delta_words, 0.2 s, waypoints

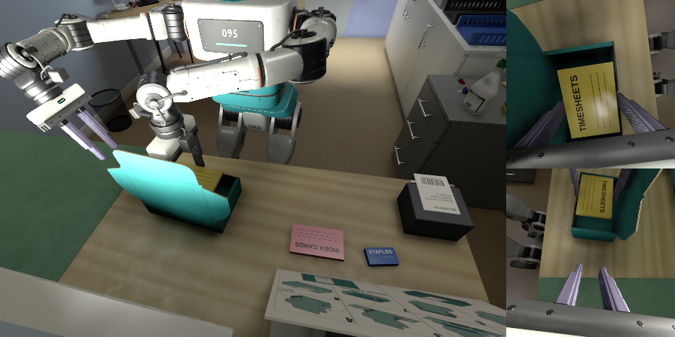R -431 446 493, 40 90 -15, -35 0 -94, 34. L -201 499 421, 0 100 0, 32 0 95, 105. Base. Camera 1335, -5 74 67, 100 6 0

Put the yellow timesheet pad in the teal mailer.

R right 0 L left 2 down 16 near 4 tipaway 0 close 3 B500500500
